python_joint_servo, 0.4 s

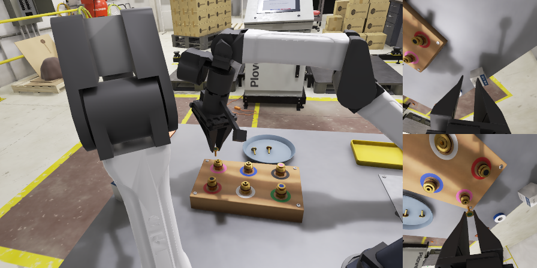R joints 48 50 36 78 95 44, 385 78 105, 24 14 -96, -7 99 13, 16. L joints 6 13 85 77 89 0, 369 267 139, 9 -3 -100, 9 100 -2, 28. Camera -110 317 467, 80 -33 -50, -42 -90 -8
right.servo_j([0.830, 0.876, 0.628, 1.369, 1.657, 0.768])
right.gripper.move(0.016)
left.servo_j([0.097, 0.232, 1.480, 1.338, 1.553, 0.006])
left.gripper.move(0.028)

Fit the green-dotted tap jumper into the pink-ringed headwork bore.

right.servo_j([0.830, 0.884, 0.627, 1.380, 1.651, 0.767])
right.gripper.move(0.012)
